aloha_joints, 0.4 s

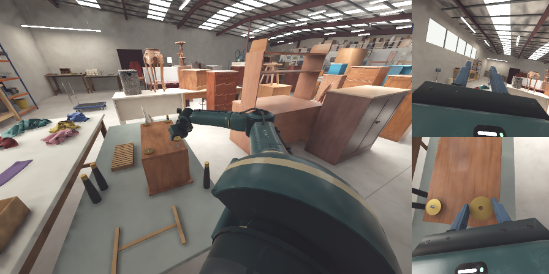R joints 89 78 -95 81 70 -49 34, 556 -587 313, 59 -25 -76, -38 -92 0, 51. L joints 75 68 -53 128 -9 -50 84, 521 260 686, 89 -9 46, -10 -100 0, 42. Torso joints 389. Base. Head -60 29. Camera 75 -79 684, 44 -76 -48, -87 -50 0
[1.303, 1.184, -0.933, 2.233, -0.155, -0.867, 1.474, 0.38, 1.556, 1.365, -1.653, 1.409, 1.213, -0.858, 0.587, 0.46, 0.389, 0.000, 0.000, 0.000, -1.047, 0.498]

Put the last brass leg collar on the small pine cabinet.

[1.302, 1.185, -0.933, 2.234, -0.155, -0.867, 1.474, 0.38, 1.525, 1.372, -1.660, 1.408, 1.213, -0.807, 0.600, 0.38, 0.389, 0.000, 0.000, 0.000, -1.044, 0.499]
